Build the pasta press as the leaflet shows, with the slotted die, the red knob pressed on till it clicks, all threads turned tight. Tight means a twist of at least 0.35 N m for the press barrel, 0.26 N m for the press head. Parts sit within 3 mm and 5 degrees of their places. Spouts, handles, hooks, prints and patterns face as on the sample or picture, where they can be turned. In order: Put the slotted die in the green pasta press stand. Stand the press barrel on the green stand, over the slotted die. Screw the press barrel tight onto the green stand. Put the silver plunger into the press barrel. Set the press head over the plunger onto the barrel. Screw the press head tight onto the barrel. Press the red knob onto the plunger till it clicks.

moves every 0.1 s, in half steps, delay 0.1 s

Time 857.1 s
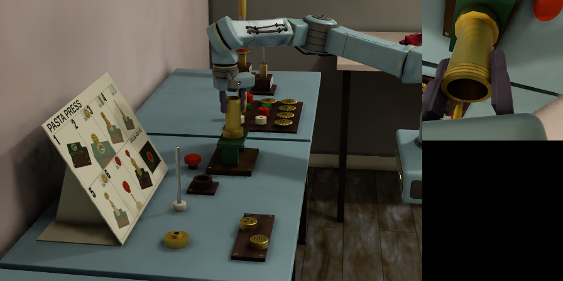C520 R505643697499600499405499469041e572600744

R504500519500606500500e516448501
R507500519500606500500e519448500
R511500516500606500500e519452500
R514500516500608500500e522448499
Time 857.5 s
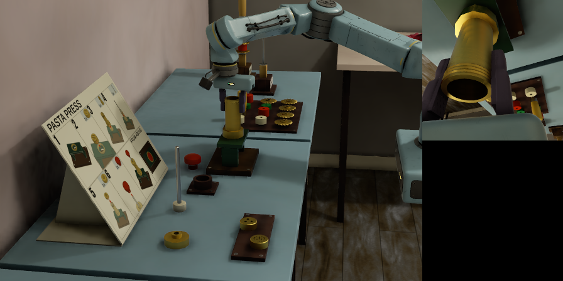C520 R505643701499600499410499544041e575590744

R516502512500606500500e520444494
R518502509500604500500e519444488
R518502504500606500500e520444484
R519502500500606500500e517444480
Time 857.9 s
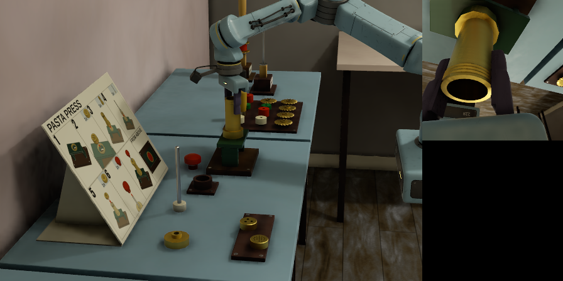C520 R508643703499600499469500595041e579578743

R520502498500608500500e516442475
R518502494500606500500e513444468
R517500492500608500500e512446462
R514500490500592500500e509456463
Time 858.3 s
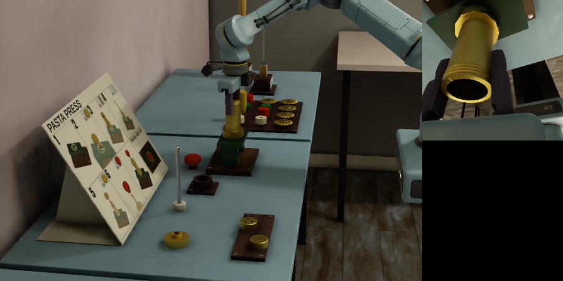C520 R512643703499600499546501589041e582566737

R508500491500568500500e505468470
R505500496502540501500e502482482
R501500498502518501500
hold
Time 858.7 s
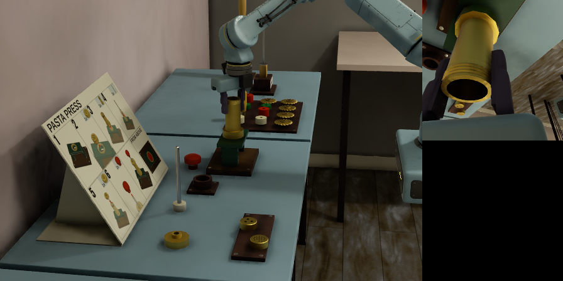C520 R514643701499600499585501553041e583559731

hold
R499500502502500501510
hold
hold
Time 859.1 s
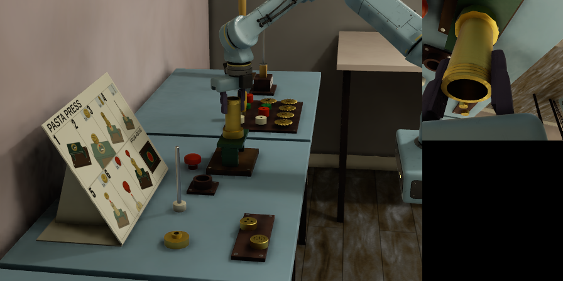C520 R514643701499600499586501552041e583559731

hold
R500500500500496500500
R500500504500480500500
R499500509500460500500
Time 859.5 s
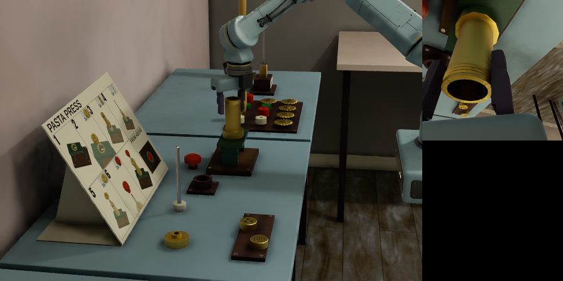C520 R514643701499600499585501553051e583559731

R493500512500432500500
R485500512500406500500e493546538
R481500512500396500500e489558540
R479500508500392500500e485562535
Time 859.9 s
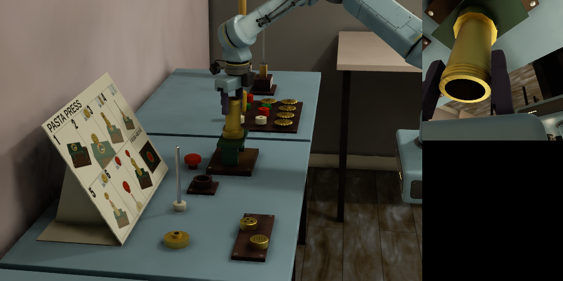C520 R513643703499600499551501586051e583565737

R477500502500392500500e480560525
R478502498500392500500e478558517
R479502492500392500500e476560511
R481500486500392500500e475554503
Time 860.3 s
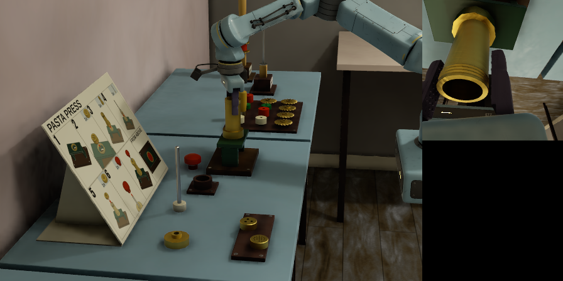C520 R508643704499600499471501596051e579578743

R483500485500392500500e476554501
R487502483500392500500e477554500
R491502480502392501500e478554498
R494500475502390501500e480550494
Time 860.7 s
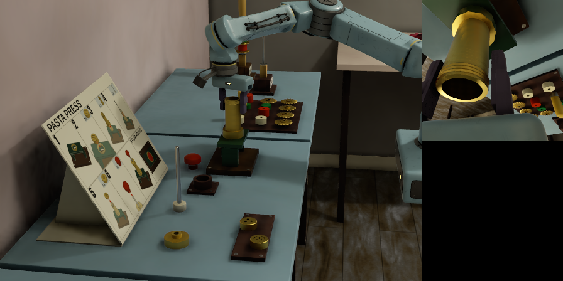C520 R504643702499600499411500545051e575591744

R500500474500390500500e481546493
R505502477500392500500e484546495
R510500480500394500500e488546497
R513500482500394500500e489548498
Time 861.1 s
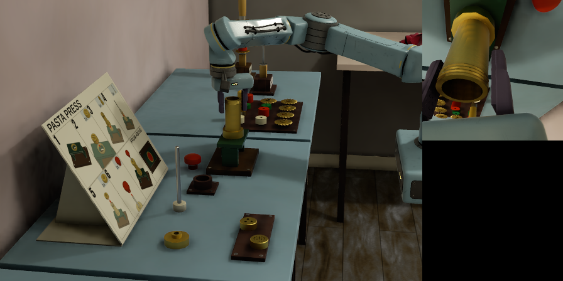C520 R504643697499600499406499465051e571601743

R516500486500406500500e493544500
R516502493500422500500e498538503
R511502497500446500500
R506500501502468501460
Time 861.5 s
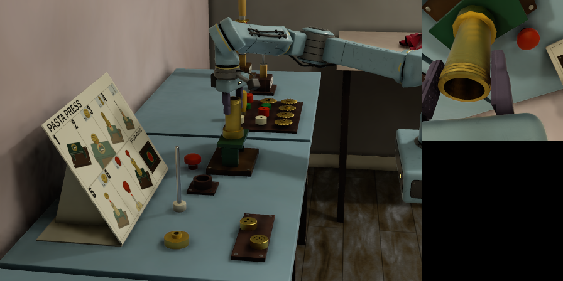C520 R507643694499600499452498412051e569611744

R503500502502486501460
R502500501500496500460
R500500500500500500460
R500500500500502500490
